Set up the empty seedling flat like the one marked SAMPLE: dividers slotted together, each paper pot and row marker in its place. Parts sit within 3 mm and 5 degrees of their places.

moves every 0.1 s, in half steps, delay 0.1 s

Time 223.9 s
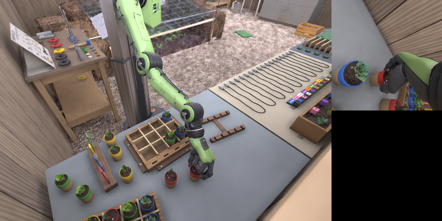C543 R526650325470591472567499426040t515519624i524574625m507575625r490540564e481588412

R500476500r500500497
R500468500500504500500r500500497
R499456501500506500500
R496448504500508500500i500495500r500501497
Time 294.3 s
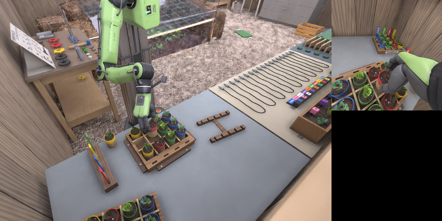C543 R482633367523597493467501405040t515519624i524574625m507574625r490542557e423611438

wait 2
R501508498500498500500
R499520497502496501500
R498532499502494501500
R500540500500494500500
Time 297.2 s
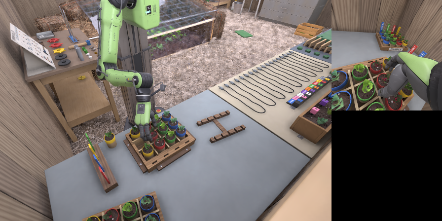C543 R482642367523597494473501404067t515506624i524588625m507588625r490541563e422612441

R500474500500504500500r500500501
R500486500r500500501
hold
hold
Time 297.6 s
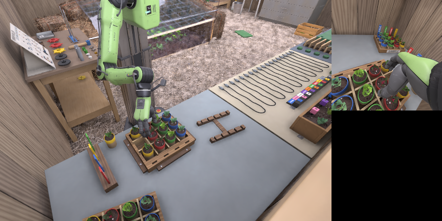C543 R482637367523597493470501405068t515505624i524588625m507588625r490540566e423611439

R500498500
R500490500e501490498
R500476500e500474500
R499460502e500460500
R499450502e501456498
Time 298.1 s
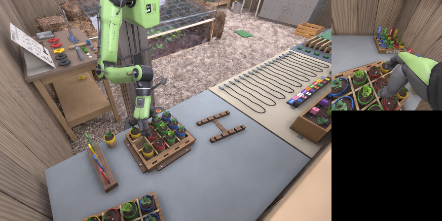C543 R482634366523597494470501405068t515505624i524588625m507588625r490540566e423608439

R500444500e503454495
R500450500e502456496
R500456500e501456498
R500462500e500458500
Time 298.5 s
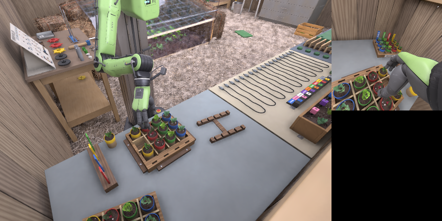C543 R482623367522597493470500405068t515505624i524588625m507588625r490540566e423598439

R500474500e501464503
R499490502
hold
hold
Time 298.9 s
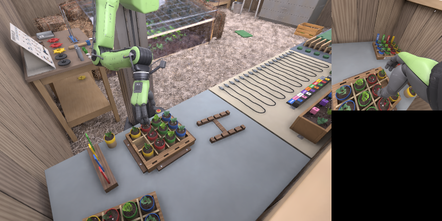C543 R482617367523597494470501405068t515505624i524588625m507588625r490540566e423591440

R501498498
hold
R497500501502502501500
R485504499502508501500
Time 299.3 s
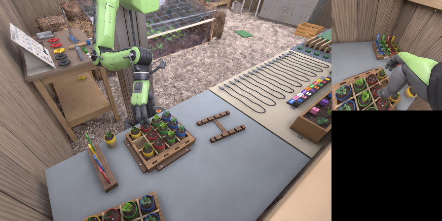C543 R482617367523597494470501405068t515505624i524588625m507588625r490540566e423591439

R471510496504516502500
R450520496507526504500
R430530494509538505500
R404540493509552505500
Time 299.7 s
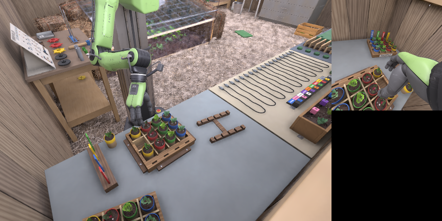C543 R475620366520598494459503409068t515505624i524588625m507588625r490540566e420590439

R386546493505562507500
R380548495502566508500
R384546496499566506500
R402540500494556506500
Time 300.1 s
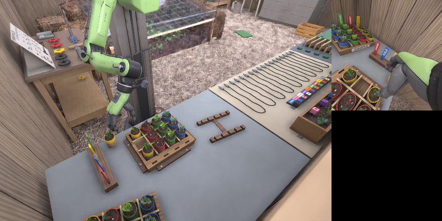C543 R452630365513599491424504435068t515505624i524588625m507588625r490540566e412587438

R427534501495544504500
R452524501496532503500
R470516502497520501500
R486508501497510501500
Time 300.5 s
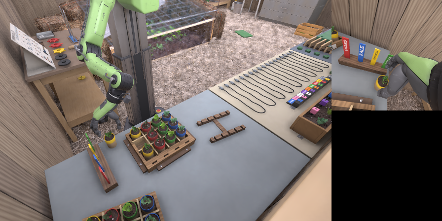C543 R435638364506599485406500465068t515505624i524588625m507588625r490540566e408586437

R495502502
hold
hold
hold
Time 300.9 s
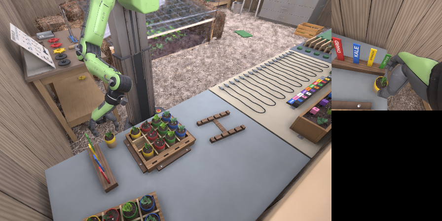C543 R433639364505598483405500470068t515505624i524588625m507588625r490540566e408585438

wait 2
R502510501500484500500t500505500i500495500m500495500
R502524501500466500500
R499536502500456500500t500505500i500495500m500495500
R498542499500452500500t500503500i500498500m500499500
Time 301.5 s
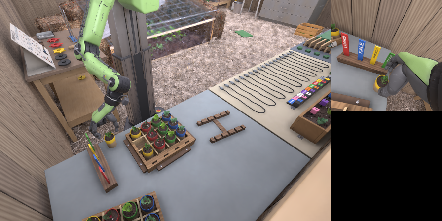C543 R433642364508599485411500454060t515509624i524584625m507584625r490540566e405585440

R500538500500458500500t500511499i500495500m499495499r500500498
R500528500500470500500t500502500i500498500m500498500r499500500
R500516500498486499500t500499500i500501500m500500501r500500501
R500504500498496499500i500502500m500502500r500500501
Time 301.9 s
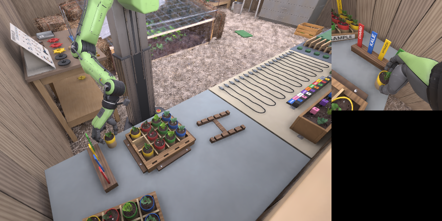C543 R433650365511599488427500432050t515515624i524580625m506580625r490540565e400585444

Rm500501500
hold
R502500501t500505500i500496500m500496500
Ri500495500m500495500
Rt500505500i500495500m500495500
